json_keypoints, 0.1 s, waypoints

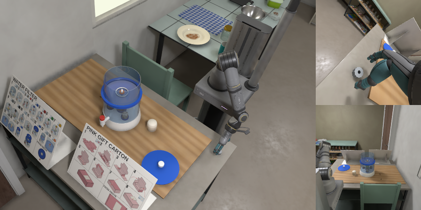R 362 224 50, 0 0 -100, 100 -9 0, 75, tips 13 -3 104, 20 85 106, 5 85 105. Base. Camera 1317 350 1317, -57 -34 -75, -61 78 11
{"arm": {"points": [362.1, 224.5, 170.1, 314.6, 228.3, 50.1, 409.3, 219.7, 50.1], "thumb": [13.0, -2.8, 104.1], "index": [20.1, 84.9, 105.5], "middle": [5.1, 84.8, 105.1]}, "base": [0.0, 0.0, 0.000]}

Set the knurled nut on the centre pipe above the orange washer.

{"arm": {"points": [361.4, 225.7, 150.6, 325.9, 228.2, 30.5, 397.5, 221.3, 30.7], "thumb": [13.0, 11.2, 104.1], "index": [20.1, 73.9, 105.5], "middle": [5.1, 72.8, 105.1]}, "base": [0.7, 0.0, 0.000]}
